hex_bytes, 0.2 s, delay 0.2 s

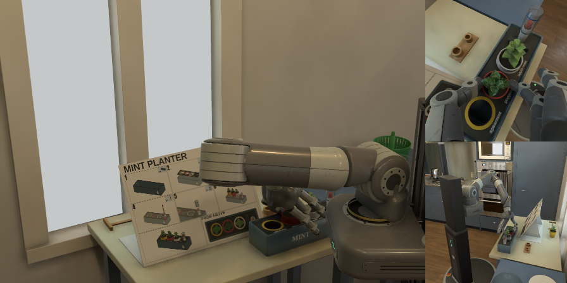R 224 969 1831, 31 82 48, 84 1 -55, 50, tips 0 -39 175, 30 94 177, 0 35 177, -30 95 176. Base. Camera 1060, 0 37 93, 100 1 0

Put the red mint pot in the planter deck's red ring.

8008008008008008009D88007D8803800800800800823803800800800800800800
